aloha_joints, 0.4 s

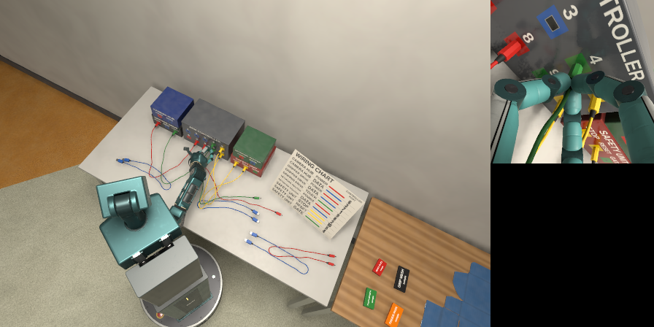R joints 62 13 93 37 -64 36, 405 -485 917, 42 -84 -34, -70 -54 47, 3, tips 0 -11 151, 7 4 150, -9 5 151. Torso joints 680. Base. Camera -364 -35 2449, 34 -33 -88, -58 -81 8
[1.075, 0.235, 1.617, 0.648, -1.108, 0.629, 0.02, 0.000, -0.011, 0.151, 0.007, 0.004, 0.150, -0.009, 0.005, 0.151, 0.680, 0.000, 0.000, 0.000]

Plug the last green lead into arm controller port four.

[1.077, 0.280, 1.548, 0.656, -1.092, 0.612, 0.00, 0.000, -0.004, 0.148, -0.001, 0.000, 0.146, 0.000, 0.000, 0.146, 0.680, 0.000, 0.000, 0.000]
